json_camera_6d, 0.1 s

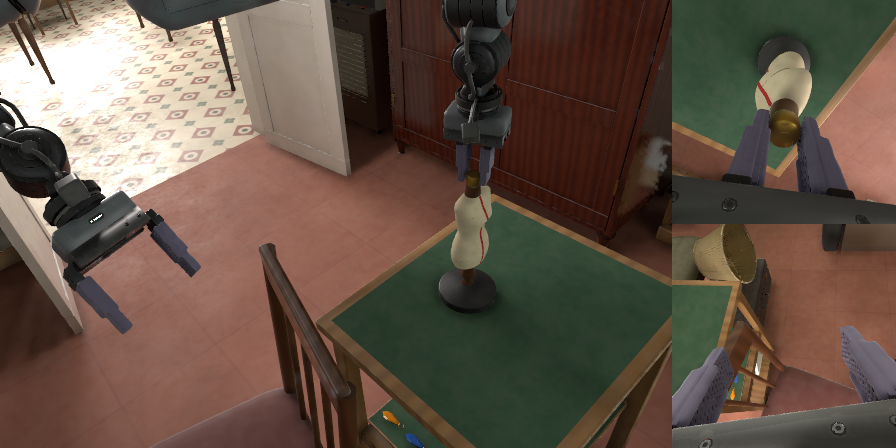R -215 82 620, 67 74 5, -58 57 -58, 94. L 236 -86 882, 12 76 64, -87 -23 44, 27. Base. Camera 820, -12 -76 -63
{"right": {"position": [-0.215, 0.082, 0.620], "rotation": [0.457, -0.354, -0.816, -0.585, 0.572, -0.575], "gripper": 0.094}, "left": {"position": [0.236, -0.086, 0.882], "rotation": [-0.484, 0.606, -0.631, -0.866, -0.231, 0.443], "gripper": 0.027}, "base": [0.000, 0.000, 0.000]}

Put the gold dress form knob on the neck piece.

{"right": {"position": [-0.215, 0.082, 0.619], "rotation": [0.457, -0.354, -0.816, -0.585, 0.572, -0.575], "gripper": 0.094}, "left": {"position": [0.236, -0.083, 0.883], "rotation": [-0.821, 0.434, -0.372, -0.559, -0.474, 0.681], "gripper": 0.013}, "base": [0.000, 0.000, 0.000]}
